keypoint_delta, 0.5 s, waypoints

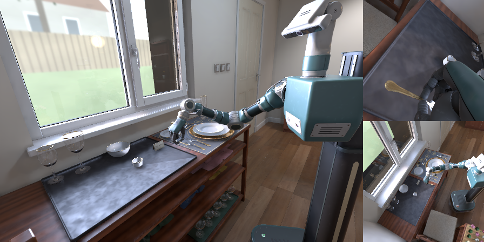R -45 413 867, 0 100 0, -72 -1 -69, 0, tips 17 36 106, 19 51 108, 7 44 66, -10 42 58, -22 41 53. Base. Camera 1245, -2 31 95, 100 7 0

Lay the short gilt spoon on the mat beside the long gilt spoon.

R639489643504500502497500496t500504498i500497498m500500500r500500500l500500500 B500500500
